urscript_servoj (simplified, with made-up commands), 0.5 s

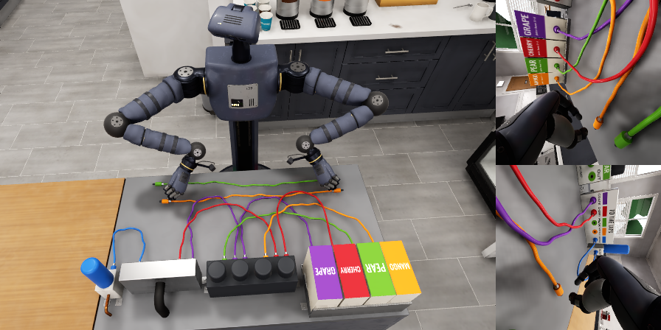R joints 88 52 -123 133 23 -106 76, 420 -326 924, -1 -70 -71, 100 -2 1, 7, tips 15 31 125, 15 63 126, 6 43 74, -10 40 66, -22 39 59. L joints 87 63 -121 135 21 -99 64, 410 364 924, -4 71 -70, -100 2 7, 7, tips 15 -31 124, 16 -63 125, 6 -43 74, -10 -40 66, -21 -39 60. Torso joints 722. Base. Camera 1167 -15 2052, -62 2 -79, 5 100 -2
right: servoj([1.5424, 0.9138, -2.1547, 2.3289, 0.4074, -1.8440, 1.3184])
right: rq_move(237)
right: set_thumb([0.015, 0.031, 0.125])
right: set_index([0.015, 0.063, 0.126])
right: set_middle([0.006, 0.043, 0.074])
right: set_ring([-0.010, 0.040, 0.066])
right: set_little([-0.022, 0.039, 0.059])
left: servoj([1.5183, 1.1031, -2.1063, 2.3525, 0.3636, -1.7293, 1.1192])
left: rq_move(237)
left: set_thumb([0.015, -0.031, 0.124])
left: set_index([0.016, -0.063, 0.125])
left: set_middle([0.006, -0.043, 0.074])
left: set_ring([-0.010, -0.040, 0.066])
left: set_little([-0.021, -0.039, 0.060])
set_torso([0.722])
set_base([0.000, 0.000, 0.0000])

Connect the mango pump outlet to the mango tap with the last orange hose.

right: servoj([1.5177, 0.9053, -2.1639, 2.2988, 0.3970, -1.8395, 1.3338])
right: set_thumb([0.015, 0.031, 0.124])
right: set_little([-0.022, 0.039, 0.060])
left: servoj([1.4869, 1.0820, -2.1541, 2.3447, 0.2684, -1.7498, 1.2202])
left: rq_move(236)
left: set_thumb([0.015, -0.031, 0.125])
left: set_index([0.015, -0.062, 0.125])
left: set_middle([0.006, -0.044, 0.073])
left: set_little([-0.022, -0.039, 0.060])
set_base([0.000, 0.000, 0.0003])
